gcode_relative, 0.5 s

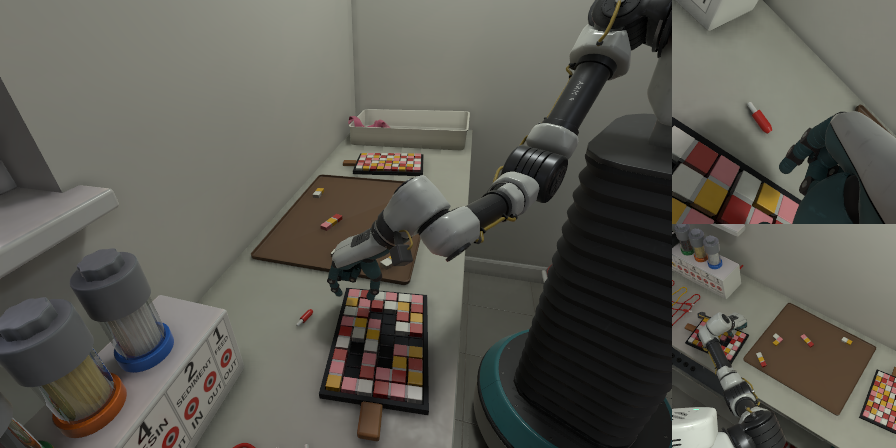R 607 -353 52, -1 -3 -100, 56 -83 2, 29, tips 15 16 124, 15 77 126, 7 43 74, -10 40 66, -21 39 59. Base. Camera 958 9 526, -56 -64 -53, -72 69 -7

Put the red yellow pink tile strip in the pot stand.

G91 G1 X-61.1 Y-79.5 Z16.9 A0.0 B-0.5 C-7.6 S19.7
M100 (thumb) 0.2 5.8 -0.4
M100 (index) -0.3 -8.5 -0.5
